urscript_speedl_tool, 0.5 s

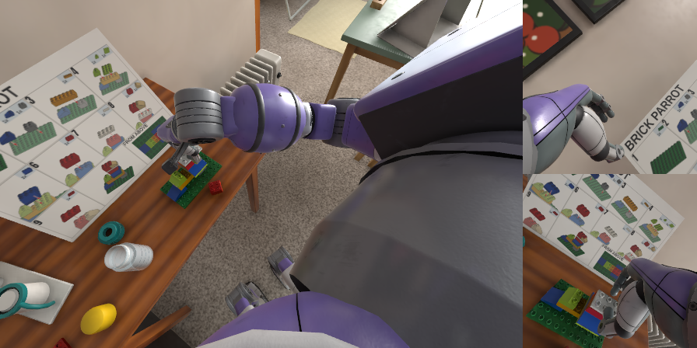R -187 434 248, 0 100 0, -82 0 58, 12, tips 18 27 106, 17 65 108, 6 43 74, -10 40 66. L -541 211 118, -45 82 35, 48 55 -69, 50, tips 15 -14 124, 24 -79 125, 7 -79 125, -10 -40 66. Base. Head -40 66. Camera 537, 0 91 41, 100 0 0

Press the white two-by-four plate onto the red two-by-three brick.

speedl(in_tool([0.000, 0.000, 0.008, 0.00, 0.00, 0.00]), a=5) # right
rq_move(249) # right
set_thumb([0.000, 0.010, 0.000]) # right
set_index([0.003, -0.012, 0.000]) # right
set_middle([0.000, 0.000, 0.000]) # right
set_ring([0.000, 0.000, 0.000]) # right
speedl(in_tool([0.000, 0.000, 0.000, 0.00, 0.00, 0.00]), a=5) # left
rq_move(123) # left
set_thumb([0.000, 0.000, 0.000]) # left
set_index([0.000, 0.000, 0.000]) # left
set_middle([0.000, 0.000, 0.000]) # left
set_ring([0.000, 0.000, 0.000]) # left
set_base([0.000, 0.000, 0.000])
set_head([0.00, 0.00])
